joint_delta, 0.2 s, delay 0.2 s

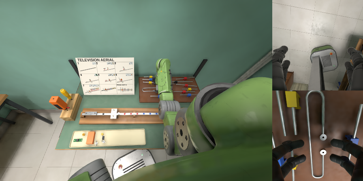R joints 27 5 46 50 135 126 -50, 503 -415 31, 0 -1 -100, -93 37 0, 52, tips 19 -34 133, 18 34 134, -18 34 134, -18 -34 134. L joints 100 -37 90 61 62 -150 125, 20 540 135, 0 0 -100, 96 -28 0, 126, tips 18 74 147, 18 -74 147, -18 -74 147, -18 74 147. Torso joints 778. Base. Head -25 55. Camera 97 -30 753, 52 -24 -82, -42 -91 0

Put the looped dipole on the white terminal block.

R500511458499531449530501t500500500i500501500m500500500r500499499 B500500500
